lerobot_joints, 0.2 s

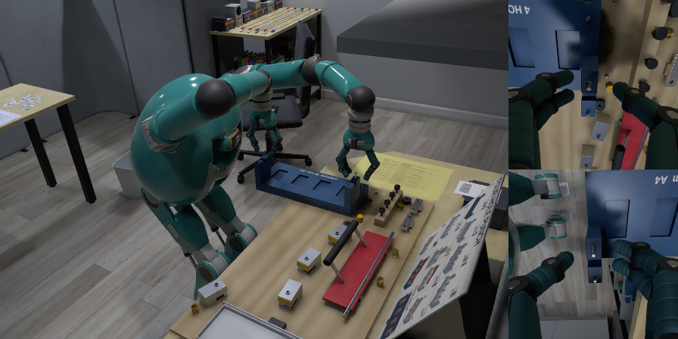R joints 147 46 -86 125 119 -75 105, 301 2 139, -1 -1 -100, 100 1 -1, 42, tips 0 -30 146, 12 29 147, -12 29 147. L joints 135 27 -96 46 -63 90 44, 625 0 135, 0 0 -100, 100 -1 0, 42, tips 0 30 145, 12 -29 147, -12 -29 146. Torso joints 374. Base. Camera 1028 -1084 852, -50 70 -52, 84 54 -7
{"right_j1.pos": 146.8, "right_j2.pos": 46.3, "right_j3.pos": -85.9, "right_j4.pos": 125.5, "right_j5.pos": 119.1, "right_j6.pos": -75.0, "right_j7.pos": 105.0, "right_grip.pos": 33, "right_thumb_x.pos": 0.0, "right_thumb_y.pos": -30.0, "right_thumb_z.pos": 145.5, "right_index_x.pos": 11.5, "right_index_y.pos": 28.8, "right_index_z.pos": 146.9, "right_middle_x.pos": -11.5, "right_middle_y.pos": 28.8, "right_middle_z.pos": 147.1, "left_j1.pos": 135.3, "left_j2.pos": 27.3, "left_j3.pos": -96.3, "left_j4.pos": 45.6, "left_j5.pos": -63.5, "left_j6.pos": 90.2, "left_j7.pos": 44.4, "left_grip.pos": 33, "left_thumb_x.pos": 0.0, "left_thumb_y.pos": 30.0, "left_thumb_z.pos": 145.5, "left_index_x.pos": 11.5, "left_index_y.pos": -28.8, "left_index_z.pos": 146.5, "left_middle_x.pos": -11.5, "left_middle_y.pos": -28.7, "left_middle_z.pos": 146.5, "t1.pos": 373.5, "forward.pos": 0.0, "left.pos": 0.0, "turn_left.pos": 0.0}

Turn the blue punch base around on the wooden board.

{"right_j1.pos": 146.4, "right_j2.pos": 46.2, "right_j3.pos": -86.4, "right_j4.pos": 126.0, "right_j5.pos": 118.1, "right_j6.pos": -74.4, "right_j7.pos": 105.7, "right_grip.pos": 33, "right_thumb_x.pos": 0.0, "right_thumb_y.pos": -30.1, "right_thumb_z.pos": 145.5, "right_index_x.pos": 11.5, "right_index_y.pos": 28.9, "right_index_z.pos": 146.9, "right_middle_x.pos": -11.5, "right_middle_y.pos": 28.9, "right_middle_z.pos": 147.0, "left_j1.pos": 135.0, "left_j2.pos": 27.6, "left_j3.pos": -96.3, "left_j4.pos": 46.8, "left_j5.pos": -63.6, "left_j6.pos": 89.5, "left_j7.pos": 45.0, "left_grip.pos": 33, "left_thumb_x.pos": 0.0, "left_thumb_y.pos": 30.6, "left_thumb_z.pos": 145.4, "left_index_x.pos": 11.5, "left_index_y.pos": -28.9, "left_index_z.pos": 146.5, "left_middle_x.pos": -11.5, "left_middle_y.pos": -28.9, "left_middle_z.pos": 146.4, "t1.pos": 373.5, "forward.pos": 0.0, "left.pos": -0.1, "turn_left.pos": 0.0}
